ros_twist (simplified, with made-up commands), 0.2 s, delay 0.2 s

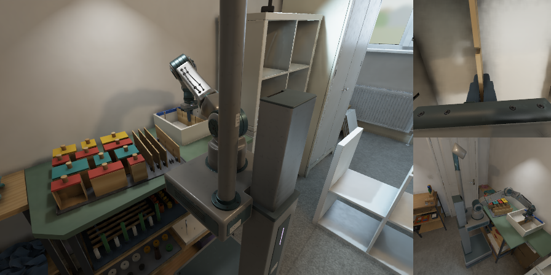R 640 -279 66, -1 0 -100, 4 100 0, 5. Base. Camera -382 501 617, 65 -59 -48, -68 -74 -2

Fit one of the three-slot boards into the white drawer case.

twist: {linear: {x: 0.001, y: 0.001, z: -0.005}, angular: {x: 0.00, y: 0.00, z: 0.00}}
gripper: {position: 0.020}
cmd_vel: {linear: {x: 0.000, y: 0.000}, angular: {z: 0.00}}
